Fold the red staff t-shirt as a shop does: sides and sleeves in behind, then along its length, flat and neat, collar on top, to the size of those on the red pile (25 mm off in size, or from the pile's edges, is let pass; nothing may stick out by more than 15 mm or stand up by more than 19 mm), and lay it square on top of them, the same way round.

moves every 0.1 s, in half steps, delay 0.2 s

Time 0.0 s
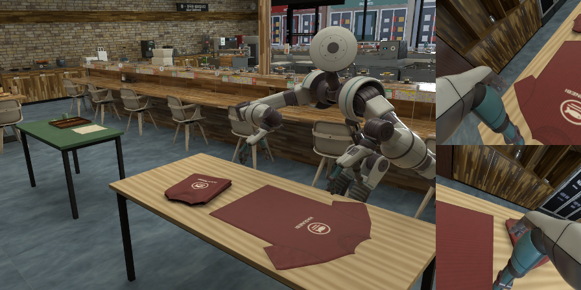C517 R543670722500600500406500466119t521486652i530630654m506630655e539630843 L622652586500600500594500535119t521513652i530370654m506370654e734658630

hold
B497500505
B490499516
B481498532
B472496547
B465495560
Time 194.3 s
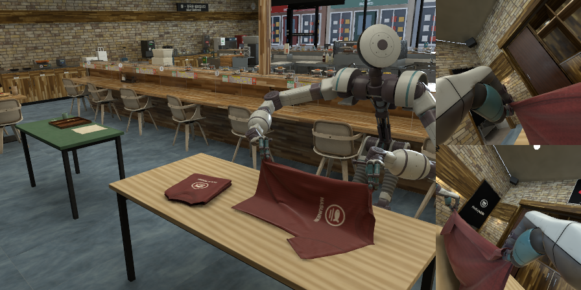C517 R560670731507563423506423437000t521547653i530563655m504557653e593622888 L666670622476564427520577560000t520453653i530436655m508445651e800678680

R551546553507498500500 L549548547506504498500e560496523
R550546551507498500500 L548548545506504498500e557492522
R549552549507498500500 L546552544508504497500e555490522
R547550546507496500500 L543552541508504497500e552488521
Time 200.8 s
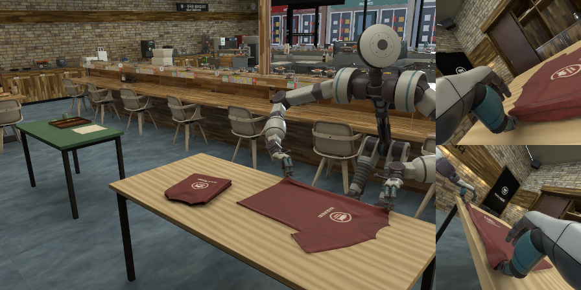C517 R597714767509579440512439422051t521522653i530593655m506594655e613629912 L700714655474579444534562571051t521478653i530407655m506407655e838668695

R499496520e510494512 L508498516
R496498531e508482516 L513498527
R493496538 L515494531
R493492540 L513490527502500499500
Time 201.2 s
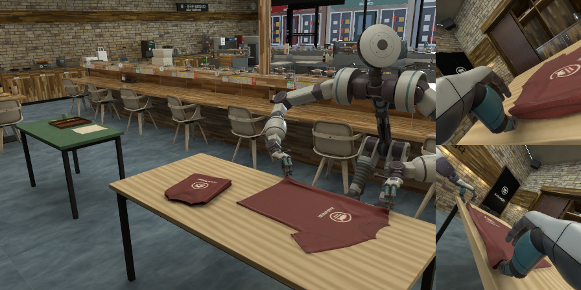C517 R597713771509579439512439422051t521522653i530593655m506594655e615628915 L702713658473579444534562571051t521478653i530407655m506407655e840668696

R494486535500502500500 L509482518503502498500
R496476519504508499500 L503464505507506496500
R498470504509512499500 L498452494510508493500e507456460
R498466494510514501500 L498448489513506494500e502454456
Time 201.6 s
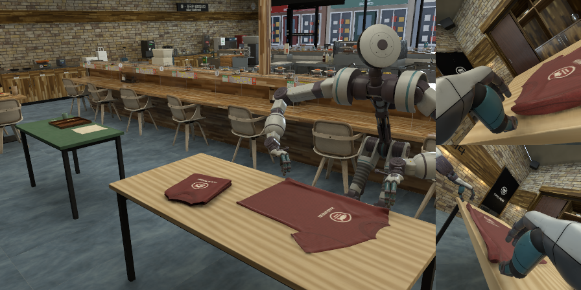C517 R595709778507580441509440420051t521522653i530593655m506594655e615619918 L704707663474581448537559572051t521478653i530407655m506407655e842665695

R497464492508514502500 L497450488511506495500e503456460
R497464492507514500500e488448500 L496452491508506495500
R497468492507512500500e490458499 L496464491507506496500
R497472492507510500500e499478503 L496474491507504496500
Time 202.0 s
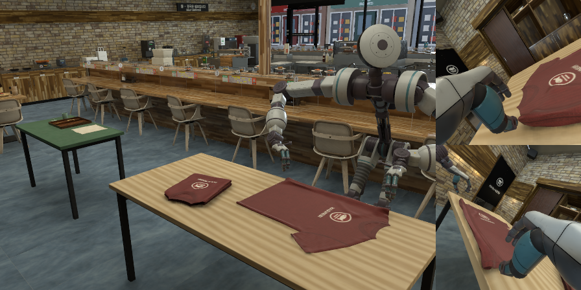C517 R595703777501583445501445417051t521522653i530593655m506594655e613608919 L703698661475585454542552574051t521478653i530407655m506407655e843656686

R497476492504508499500 L496480491507504496500
R496474493504508499500 L497480492508504497500
R493474490507512500500 L492482488507504496500
R490470485510516501500 L487480480508506495500
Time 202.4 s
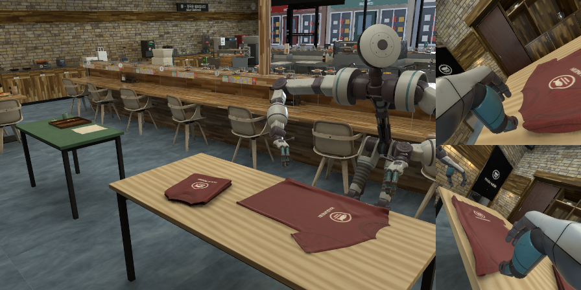C517 R594697775498586449495449414051t521522653i530593655m506594655e613605920 L702694659476588460546547576051t521478653i530407655m506407655e843650682

R490472480512518500500 L482484476510506493500
R487480480511516498500 L479486475508506495500
R486486478508514497500 L475490476508506495500
R484488479508512497500 L476490478507504496500
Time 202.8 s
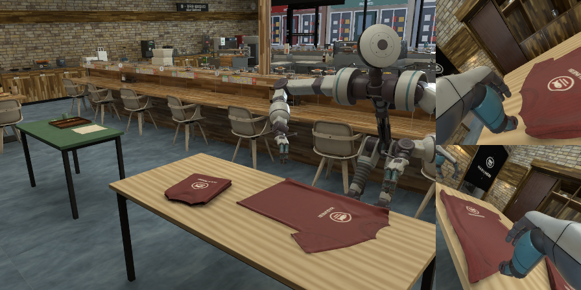C517 R591692772494590457485456411051t521522653i530593655m506594655e614607921 L699690655478592466551540576051t521478653i530407655m506407655e840647678

R485492481506510498500 L480492480505502497500
R486494483506508498500 L482492483505502497500
R486494483506508498500 L482492483505504497500
R485492481506508498500 L481494481503504498500
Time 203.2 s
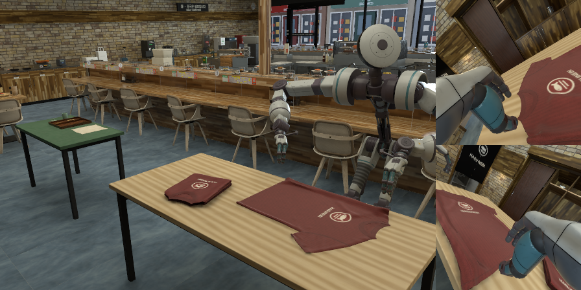C517 R588690768492592462477461411051t521522653i530593655m506594655e612609918 L694689651481594471554535577051t521478653i530407655m506407655e836648675

R483494478505510497500e501544490 L477496479505504497500e479502485
R480492473505510497500e504568488 L473494477505504497500e470502484
R478494469508510497500e507584481 L469494475507504496500
R473492463508512497500e506596470 L464494471507504496500
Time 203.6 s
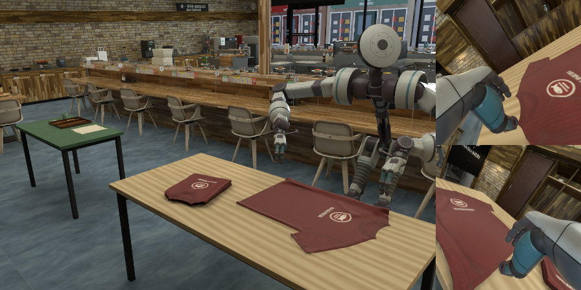C517 R584688763492594467469466411051t521522653i530593655m506594655e611617915 L689687646483595475557530576051t521478653i530407655m506407655e831649672

R464490452509516496500e508624450 L457492459508504495500
R456490443514518496500e504638426 L448492453510506493500
R452492438514520496500e492618407 L444494451512508492500
R451492436514520496500e481586400 L444494451511508491500
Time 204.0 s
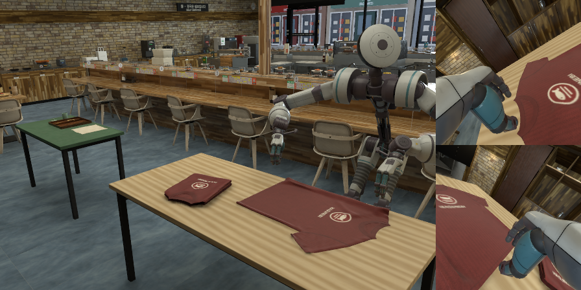C517 R576687753492597477458475413051t521522653i530593655m506594655e612642904 L679686638487598483562522576051t521478653i530407655m506407655e821652667

R451492439514520496500e477566398 L448496453510506493500
R453492442514520496500e476552397 L449496455508506495500
R457494445512520497500e476540401 L453498457508506495500
R456498447512518497500 L457500459507504496500
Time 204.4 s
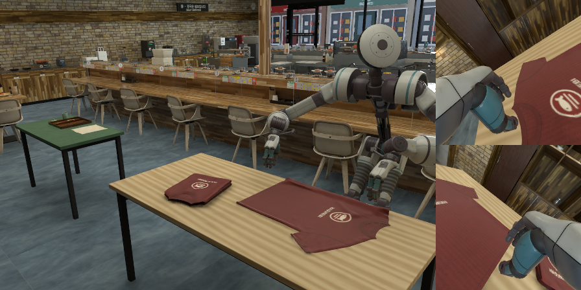C517 R567686742493599486446485417051t521522653i530593655m506594655e607657882 L670685629492599490566513574051t521478653i530407655m506407655e806653662

R457504452508514497500 L459506460505504497500
R458508454505510497500 L458510461505504497500
R461514454505508497500 L458514461502502496500
R459518455503508498500 L458518461502502496500
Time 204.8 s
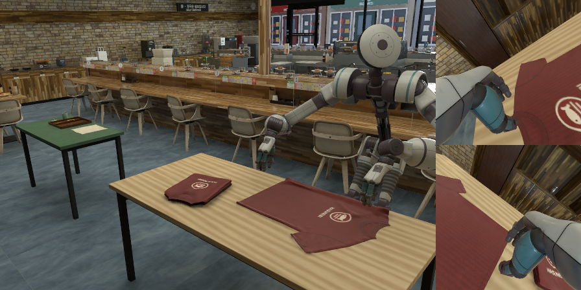C517 R557686730496600494437493423051t521522653i530593655m506594655e603662864 L659687620496600496569506572051t521478653i530407655m506407655e794655660

R459524455503508498500 L460524461503502498500
R460526457503508498500 L462524460503502498500
R466526462503508498500 L465524465
R469524467504508499500 L470522472502502499500
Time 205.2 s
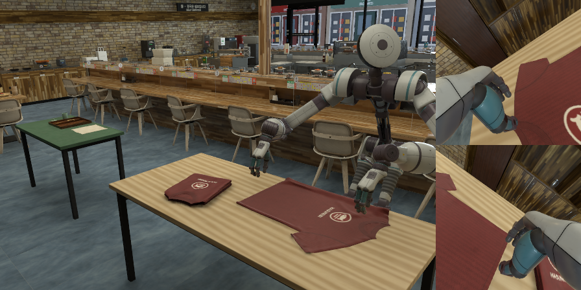C517 R549691721499600498432498427051t521522653i530593655m506594655e601664850 L651692612499600499570502571051t521478653i530407655m506407655e783656659

R474520474503506501500 L476518478502502499500
R480516480502504499500 L480514480e475494495
R486514485 L486512485499500498500e483496496
R491510489500502500500 L491506489
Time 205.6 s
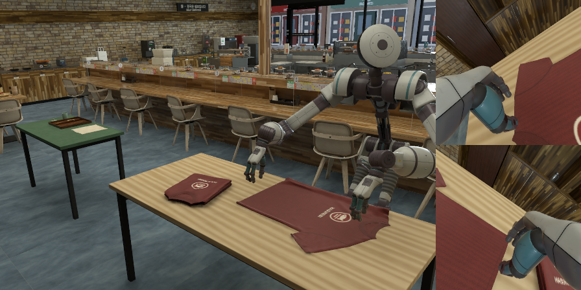C517 R544695716500600500429500429051t521522653i530593655m506594655e601665841 L646695607500600500571500571051t521478653i530407655m506407655e775656658

R495504496 L495504496500502500500
R497500499
hold
hold
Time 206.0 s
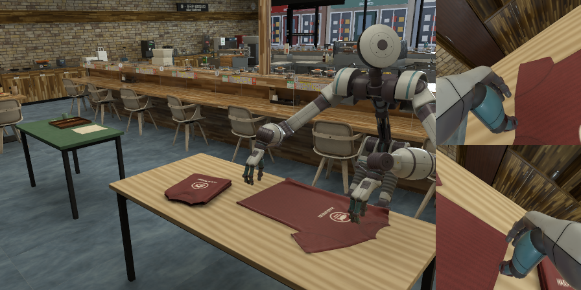C517 R543696715500600500429500430051t521522653i530593655m506594655e601665839 L645696606500600500571500570051t521478653i530407655m506407655e774656658

hold
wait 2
L499498503
hold
L500500500
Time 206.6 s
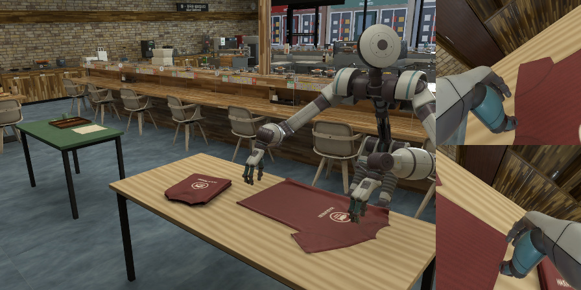C517 R543697715500600500429500430051t521522653i530593655m506594655e601666839 L645696606500600500571500570051t521478653i530407655m506407655e774656658

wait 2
R499508498 L496508498
R495520496 L492520495500498500500
R490536492500498500500 L490536492
R488546489 L485546488500498500500
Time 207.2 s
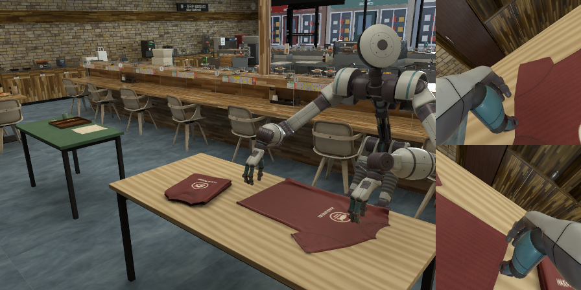C517 R542698715500600500429500430051t521522653i530593655m506594655e602666838 L644697606500600500571500570051t521478653i530407655m506407655e773657658

R488552489 L482550488
R488552489500498500500 L485550488500498500500
R490546492 L490548492
R495540496e505506497 L493542497498498501500
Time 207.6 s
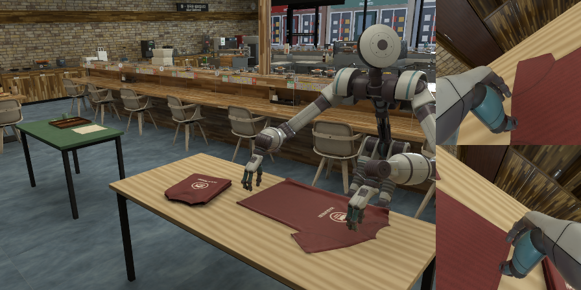C517 R540707713500600500430500429051t521522653i530593655m506594655e603669836 L642707604500600500570499571051t521478653i530407655m506407655e768660661

R497536499 L498536497
R500532500 L500532500
R500528500 L500528500
R500524500 L500524500
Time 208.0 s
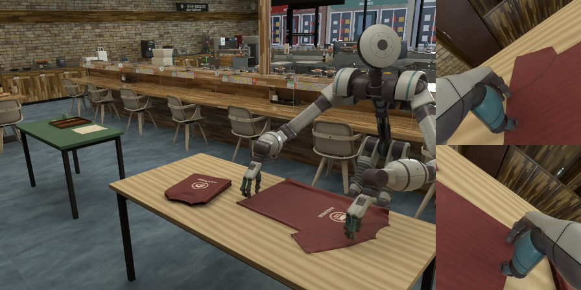C517 R539717712501600500430501429051t521522653i530593655m506594655e605670835 L640717603500600500570500572051t521478653i530407655m506407655e767663663

R500516500 L500516500
R501512502 L500510500
R501508502500498500500
L500506500
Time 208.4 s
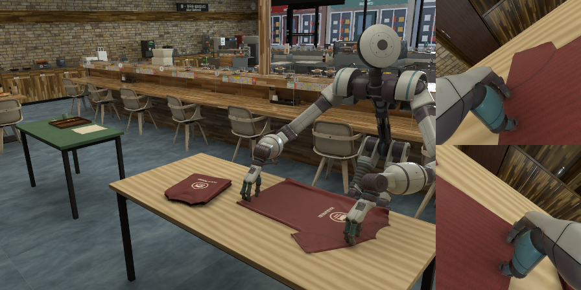C517 R539720712500600500430500429051t521522653i530593655m506593654e606671835 L640720603500600500570500572051t521478653i530407655m506407655e767664664

hold
hold
Ri500499500 Lt500499500m500499500
hold
Rm500499500
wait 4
Li500501499
Rt500501500
Lm500501500
Rt500504500i500496500m500496500 Lt500496500i500504501m500504500
Rt500505500i500495500m500495500 Lt500495500i500503501m500505500
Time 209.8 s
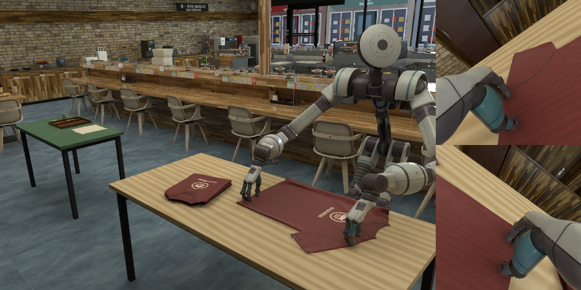C517 R539720712500600500431500428050t521523653i530593655m506593654e606671835 L640720603500600500570500572050t521477653i530407654m506407655e766664664

Rt500505500i500495500m500495500 Li500504500m500505500
Rt500505500i500495500m500495500 Lt500496500i500506500m500505500
Ri500495500m500496500 Lt500496500m500505500
Rt500505500i500495500m500496500 Lt500496500i500505500m500505500
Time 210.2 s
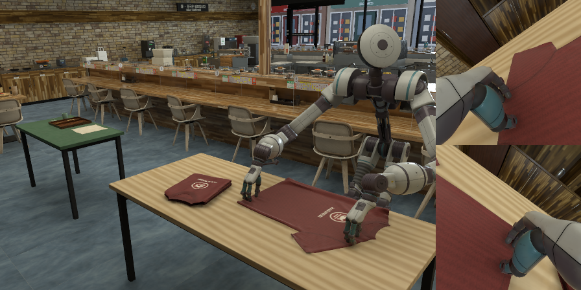C517 R539720712500600500431500428040t521527653i530588655m506587654e606671835 L640720603500600500570501572041t521474653i530411655m506413654e766664664

Rt500505500i500495500m500496500 Lt500495500i500506500m500505500
Rt500505500i500495500m500496500 Lt500495500i500506500m500505500
Rt500506500i500494500m500496500 Lt500495500i500506500m500505500
Rt500506500i500494500m500496501 Lt500495500i500506500m500505500
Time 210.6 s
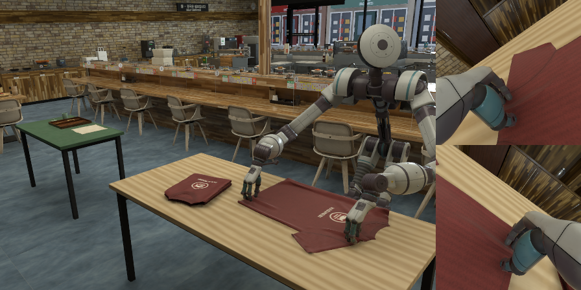C517 R539720712500600500431500428030t521531654i530582655m506581654e606671835 L640720603500600500570501572029t521468653i530419655m506420655e766664664

Rt500506500i500494500m500496501 Lt500495500i500506500m500505500
Rt500506500i500494500m500495500 Lt500494500i500506500m500505500
Rt500506500i500494500m500494500 Lt500494500i500506500m500505500
Rt500507500i500493500m500494500 Lt500494500i500507500m500505500
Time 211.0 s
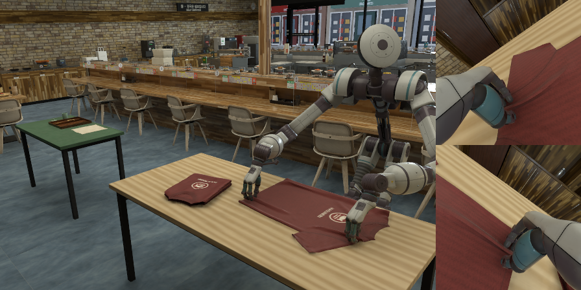C517 R539720712500600500431500428017t521537654i530575655m506576655e606671835 L640720603500600500570501572017t521463654i530426655m506426655e766664664

Rt500507499i500493499m500495499 Lt500494500i500507500m500505500
Rt500508499i500493499m500494499 Lt500494500i500507500m500505500
Rt500508499i500493499m500495500 Lt500493499i500508499m500506499
Rm500496500 Lt500493499i500508498m500506499
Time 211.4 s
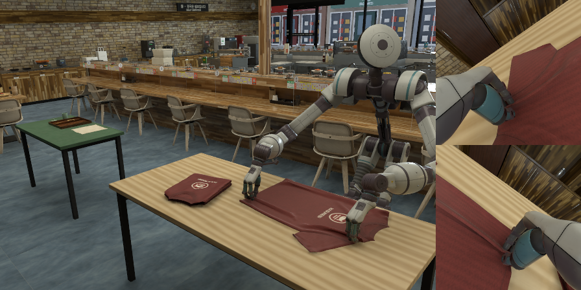C517 R539720712500600500431500428006t521542654i530568655m506570654e606671835 L640720603499600500570501572006t521458654i530432656m506432655e766664664

Rt500502499i500494499m500495500 Lt500497499i500505499m500505500
Ri500494499m500495500 Lt500495499m500503500
Ri500498499m500495500 Lt501480494i499514495m500505497
Rt501512497i499493497m500498498 Lt503466487i498523490m501509494
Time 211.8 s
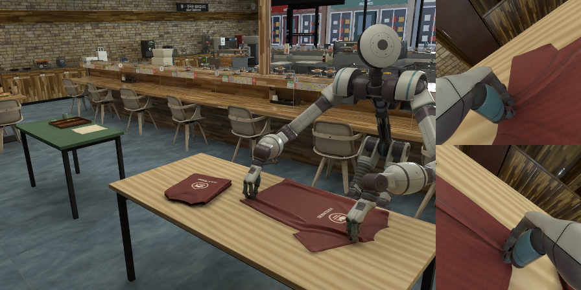C517 R539720712500600500431500428001t522543654i530564655m506564655e606671835 L640720603500600500570500572002t521458654i530435656m506436655e766664664

Rt502527491i499485493m500494496 Lt505458482i498528487m501512493
Rt504538484i498476489m501490494
Rt504539483i498475488m501489494
Lt505459481i498529486m502512494
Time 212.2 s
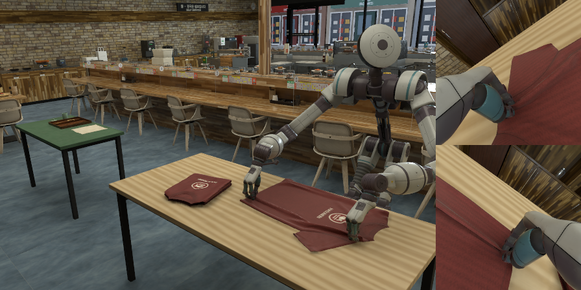C517 R539720712500600500431500428000t522546653i531564655m506563654e606671835 L640720603500600500570500572000t521455654i530436655m505437654e766664664

Rt504538482i497474487m501489494
hold
Lt505459481
hold
hold
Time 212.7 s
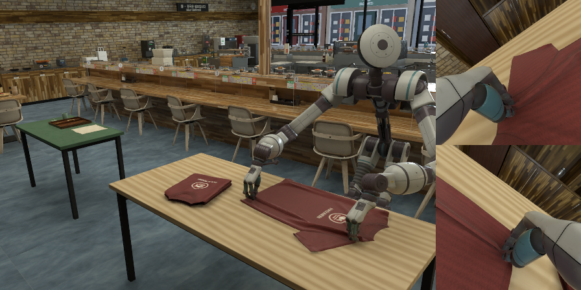C517 R539720712500600500431500428000t522546653i531564655m507563654e606671835 L640720603500600500570500572000t521455654i530436655m507437654e766664664

R500500500500502500500 L502500499
R501494502 L503492501e510492493
R503482505499502503500 L507482503498500501500
R505470508499502503500 L508470505
R508460512498504501500 L513462508498500501500
R510456512497504502500 L514454510498500504500
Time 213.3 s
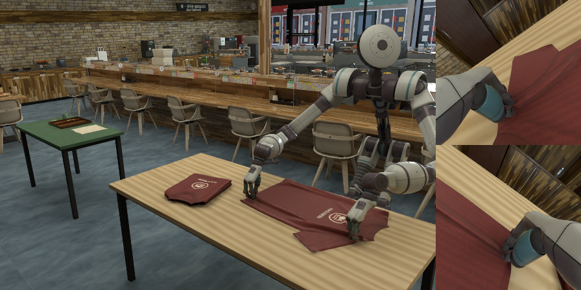C517 R539717712499600499430499429000t522547653i531564655m507563654e605671837 L641717603500600499570501572000t521455654i530436655m507437654e769663662

R513452516 L518450512498502504500
R514446517498502501500 L520446516
R518442520498502501500 L524446518498502501500
R521446522498500501500e490482533 L524448522
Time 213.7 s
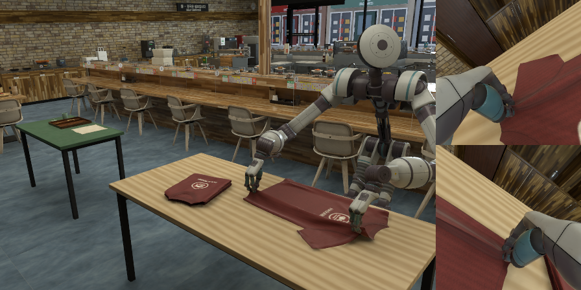C517 R541708715497600498428497430000t522547653i531564655m507563654e604670841 L644707605497600497570504571000t521455654i530436655m507437654e775661661

R524450525498498501500 L528448525500502500500
R525450527 L527448527500502500500
R527452527500498500500 L529452529500502500500
R529448526500496500500 L529450529499502503500e538478492
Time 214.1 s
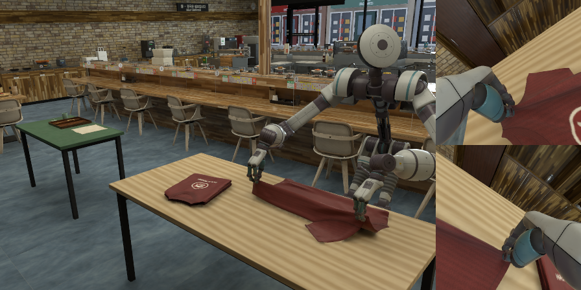C517 R546696720496600496428494430000t522547653i531564655m507563654e603666849 L650695610496600496571505570000t521455654i530436655m507437654e783658659

R529450529 L530450528499502503500
R530450528498498501500 L531450530500504500500
R530452528498498501500 L531452533500504500500
R529450529 L530450531
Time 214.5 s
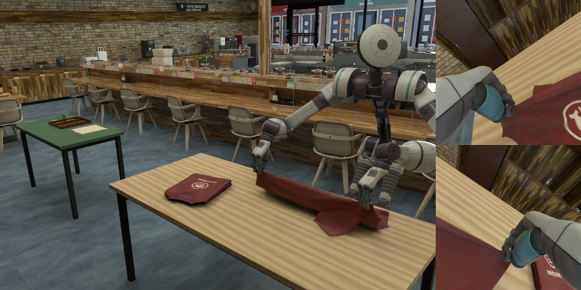C517 R552685726495600495430493429000t522547653i531564655m507563654e602663856 L656685616495600495572507569000t521455654i530436655m507437654e791653658

R529450529500498500500 L530452531500502500500
R527448527 L529448529
R526448526500498500500 L527448527500502500500
R525448524498496501500 L528448525499502503500
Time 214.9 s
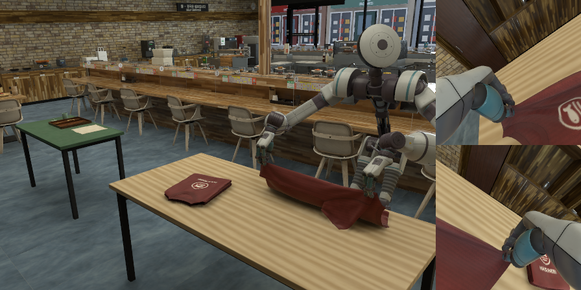C517 R559673733494600494431491428000t522547653i531564655m507563654e601660862 L663673624494600494573508568000t521455654i530436655m507437654e797649657

R526448526 L529448526
R525446527500498500500 L529448526500502500500e528470491
R526446526500498500500 L527446527500504500500
R525448527498498501500 L527446527500504500500
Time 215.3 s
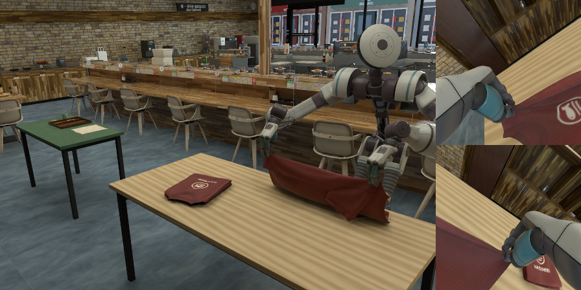C517 R564663737493599493432490427000t522547653i531564655m507563654e600655867 L668663629492599493574510567000t521455654i530436655m507437654e803644656

R526448526498496501500e491470523 L527446527
R526446526 L527448527498502501500
R526444526500498500500 L526446526
R525446527500498500500 L528446525498504501500
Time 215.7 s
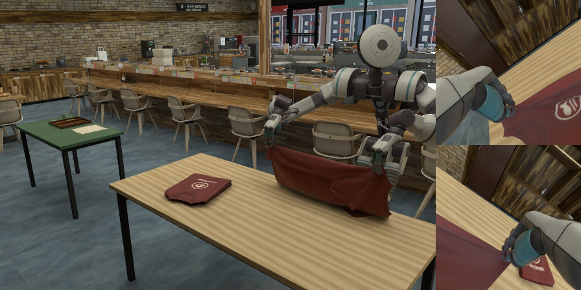C517 R571651744492599491434488426000t522547653i531564655m507563654e598650872 L675650636491599492575511565000t521455654i530436655m507437654e809638655

R522446524500496500500 L525446524
R522446524500496500500 L524444522501502502500
R520444520498498501500 L521444522501502502500
R519444519498498501500 L522444519500504500500
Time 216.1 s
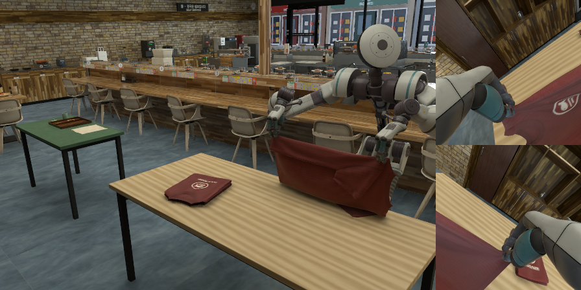C517 R576639749492599490436487424000t522547653i531564655m507563654e596645875 L680639641490599492576513563000t521455654i530436655m507437654e813633654

R518442517 L518444517498504501500
R515442516500498500500 L517442515
R514440515498498501500 L515440516e501472490
R513440513498498501500 L514442515498502501500
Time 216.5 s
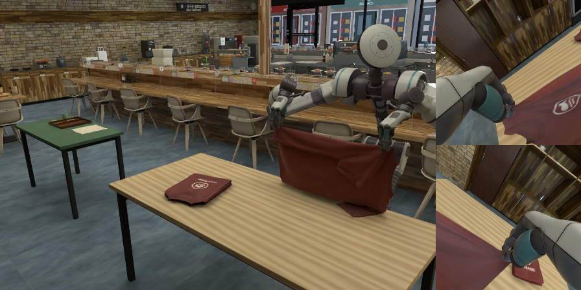C517 R579628752491599489437486424000t522547653i531564655m507563654e594639875 L684628645489599491578514561000t521455654i530436655m507437654e814628653

R513440513498498501500 L513440513
R513440513498498501500 L515438512499502503500
R512438511498498501500 L513438513
R510438512498498501500 L513438513498500501500
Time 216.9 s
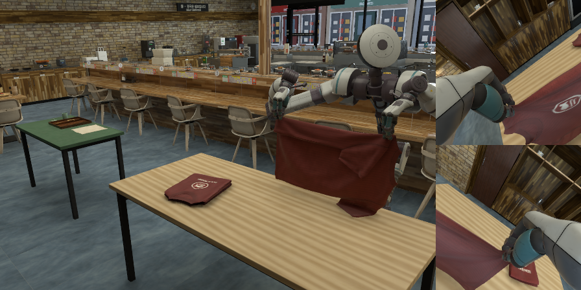C517 R583614756490599487438484423000t522547653i531564655m507563654e591634873 L687614648487599490578516560000t521455654i530436655m507437654e813622651

R509438511 L512436511498502501500
R509436511498500501500 L511436510499502503500
R509436511498498501500e485446503 L510436508499502503500
R508436509498498501500e485438510 L510438508
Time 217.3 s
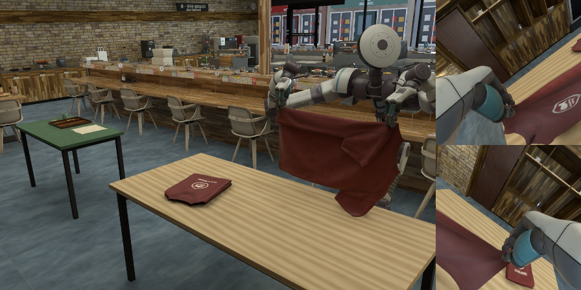C517 R585600758489598486439482423000t522547653i531564655m507563654e587628869 L690600651486598489578518559000t521455654i530436655m507437654e810618649

R508440509e486454500 L508442509498500501500
R506450506498498501500e490460499 L504450507498500501500
R502456503e493456512 L504456502498502501500
R501464502498500501500e494466506 L504464502
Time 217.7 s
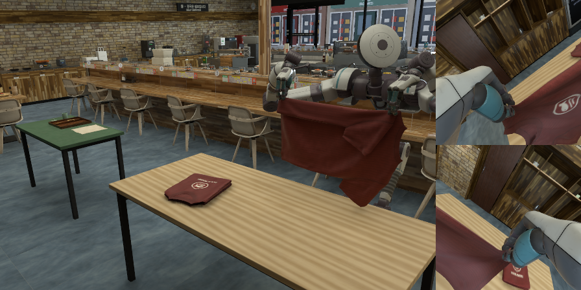C517 R587589760488598485440481423000t522547653i531564655m507563654e584617870 L692589652484598488578519559000t521455654i530436655m507437654e805613647

R502472503 L502472503498500501500
R501482502 L501480502
R500492500
hold
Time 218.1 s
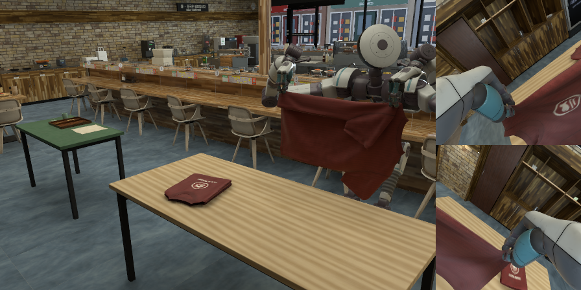C517 R587582760487598484440480422000t522547653i531564655m507563654e583612869 L692582653484598488579521558000t521455654i530436655m507437654e802611645

R500498500
hold
hold
hold
